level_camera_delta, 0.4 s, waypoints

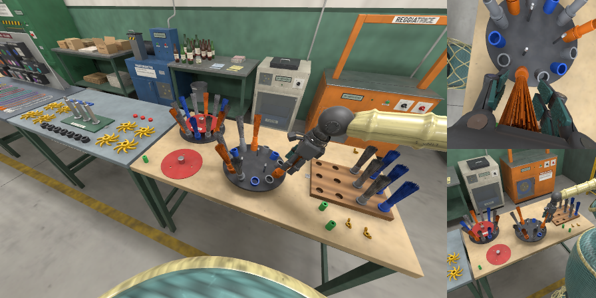R 265 473 447, -25 95 19, 51 -4 86, 58. Base. Camera 628, 0 67 75, 100 0 0

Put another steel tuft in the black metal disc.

R600476458494500492500 B500500500
